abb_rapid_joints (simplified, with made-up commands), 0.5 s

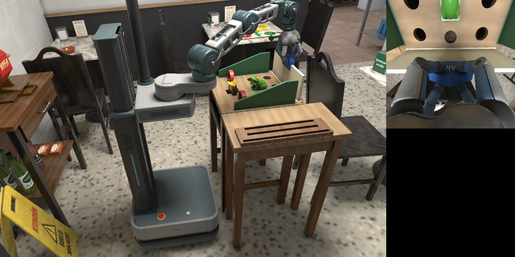R joints 11 -41 58 37 18 78 -32, 723 211 163, 12 0 -99, 71 70 9, 35, tips 0 -27 156, 28 0 156, 0 27 156, -28 0 156. Torso joints 593. Base. Camera 71 -1176 761, 6 81 -58, 99 -12 -6
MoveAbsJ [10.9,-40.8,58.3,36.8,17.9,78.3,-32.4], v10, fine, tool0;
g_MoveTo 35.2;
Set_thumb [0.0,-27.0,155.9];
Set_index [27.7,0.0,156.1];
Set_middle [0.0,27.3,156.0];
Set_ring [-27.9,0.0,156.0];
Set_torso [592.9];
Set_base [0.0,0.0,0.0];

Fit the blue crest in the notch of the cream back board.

MoveAbsJ [12.0,-42.0,59.2,36.9,16.7,77.4,-31.1], v20, fine, tool0;
g_MoveTo 25.5;
Set_thumb [0.0,-28.0,155.9];
Set_index [26.6,0.0,156.0];
Set_middle [0.0,28.3,155.9];
Set_ring [-26.8,0.0,156.0];
